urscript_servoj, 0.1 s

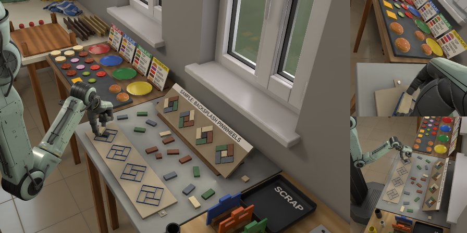R joints -29 -8 130 6 -89 -15, 401 224 34, -2 -8 -100, 71 70 -7, 26, tips 19 24 149, 20 86 150, 8 53 81, -13 50 72. Torso joints 669. Base. Camera 51 -879 930, 44 67 -60, 84 -53 1
servoj([-0.5139, -0.1416, 2.2676, 0.1109, -1.5616, -0.2544])
rq_move(198)
set_thumb([0.019, 0.024, 0.149])
set_index([0.020, 0.086, 0.150])
set_middle([0.008, 0.053, 0.081])
set_ring([-0.013, 0.050, 0.072])
set_torso([0.669])
set_base([0.000, 0.000, 0.0000])

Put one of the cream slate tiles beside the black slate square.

servoj([-0.4946, -0.1489, 2.2611, 0.1458, -1.5370, -0.2590])
rq_move(231)
set_thumb([0.019, 0.028, 0.149])
set_index([0.020, 0.084, 0.150])
set_ring([-0.013, 0.049, 0.072])
set_base([0.000, 0.000, -0.0002])
